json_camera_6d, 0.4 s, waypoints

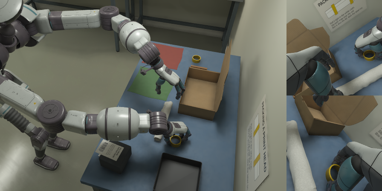R 163 225 1244, 1 69 73, 93 -27 25, 49, tips 22 22 153, 30 91 155, 6 93 155. L 132 -11 1275, 0 68 73, -96 -21 20, 80, tips 21 -8 153, 30 -108 155, 6 -108 155. Base. Camera 1939, 0 -68 -74
{"right": {"position": [0.163, 0.225, 1.244], "rotation": [-0.366, -0.675, 0.640, 0.931, -0.271, 0.246], "gripper": 0.049, "thumb": [0.022, 0.022, 0.153], "index": [0.030, 0.091, 0.155], "middle": [0.006, 0.093, 0.155]}, "left": {"position": [0.132, -0.011, 1.275], "rotation": [-0.288, 0.701, -0.653, -0.958, -0.208, 0.199], "gripper": 0.080, "thumb": [0.021, -0.008, 0.153], "index": [0.030, -0.108, 0.155], "middle": [0.006, -0.108, 0.155]}, "base": [0.000, 0.000, 0.000]}

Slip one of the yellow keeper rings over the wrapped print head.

{"right": {"position": [0.152, 0.175, 1.189], "rotation": [-0.354, -0.686, 0.636, 0.935, -0.267, 0.233], "gripper": 0.035, "thumb": [0.022, 0.033, 0.152], "index": [0.030, 0.086, 0.154], "middle": [0.006, 0.087, 0.154]}, "left": {"position": [0.132, -0.011, 1.275], "rotation": [-0.286, 0.700, -0.655, -0.958, -0.207, 0.198], "gripper": 0.081, "thumb": [0.021, -0.008, 0.153], "index": [0.030, -0.109, 0.155], "middle": [0.006, -0.108, 0.154]}, "base": [0.000, 0.000, 0.000]}
